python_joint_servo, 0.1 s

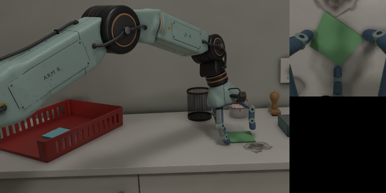R joints -3 52 49 -14 58 -126, 696 -18 23, 20 -19 -96, -68 68 -27, 92, tips 0 -53 147, 47 27 146, -47 27 147. Torso joints 177. Camera -207 -698 440, 62 74 -26, 75 -66 -7
arm.servo_j([-0.045, 0.911, 0.853, -0.248, 1.009, -2.201])
arm.gripper.move(0.092)
arm.move_thumb(0.000, -0.053, 0.147)
arm.move_index(0.047, 0.027, 0.146)
arm.move_middle(-0.047, 0.027, 0.147)
torso.move(0.177)

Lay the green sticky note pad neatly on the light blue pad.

arm.servo_j([-0.045, 0.909, 0.856, -0.249, 1.006, -2.200])
arm.gripper.move(0.084)
arm.move_thumb(0.000, -0.052, 0.147)
arm.move_index(0.042, 0.024, 0.146)
arm.move_middle(-0.043, 0.024, 0.147)
